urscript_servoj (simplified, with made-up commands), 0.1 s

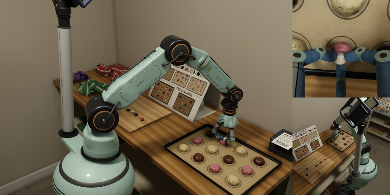R joints 22 42 87 4 45 -90, 511 -211 24, -1 1 -100, 41 91 0, 15, tips 0 -17 132, 13 7 132, -13 7 132. Torso joints 289. Base. Camera -448 -835 797, 55 71 -44, 78 -62 -2
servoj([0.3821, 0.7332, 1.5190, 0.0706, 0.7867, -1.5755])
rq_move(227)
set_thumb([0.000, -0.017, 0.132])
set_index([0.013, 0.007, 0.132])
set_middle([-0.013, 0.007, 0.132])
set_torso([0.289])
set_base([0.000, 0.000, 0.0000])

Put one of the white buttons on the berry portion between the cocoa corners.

servoj([0.3816, 0.7360, 1.5199, 0.0702, 0.7819, -1.5749])
rq_move(254)
set_thumb([0.000, -0.015, 0.131])
set_index([0.011, 0.006, 0.131])
set_middle([-0.011, 0.006, 0.131])
